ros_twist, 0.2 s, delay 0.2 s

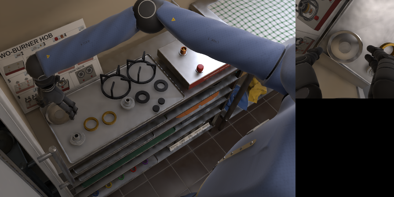R 863 234 51, 0 0 -100, -89 -46 0, 131, tips 0 -78 176, 15 76 178, -15 76 178. Base. Camera 143 457 1229, 34 -40 -85, -71 -70 4

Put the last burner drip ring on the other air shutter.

twist: {linear: {x: 0.000, y: 0.000, z: -0.030}, angular: {x: 0.00, y: 0.00, z: 0.00}}
gripper: {position: 0.131}
thumb: {thumb_x: 0.000, thumb_y: 0.000, thumb_z: 0.000}
index: {index_x: 0.000, index_y: 0.000, index_z: 0.000}
middle: {middle_x: 0.000, middle_y: 0.000, middle_z: 0.000}
cmd_vel: {linear: {x: 0.000, y: 0.000}, angular: {z: 0.00}}
